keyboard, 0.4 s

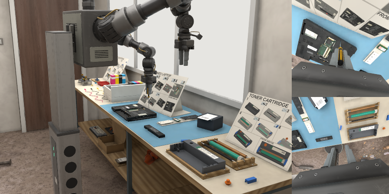R 195 216 1612, 0 100 0, 48 0 -88, 30. L 20 498 2156, 0 100 0, 69 0 -73, 14. Base. Camera 1457, 0 24 97, 100 0 0

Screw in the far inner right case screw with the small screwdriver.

L> d3 q49 x14
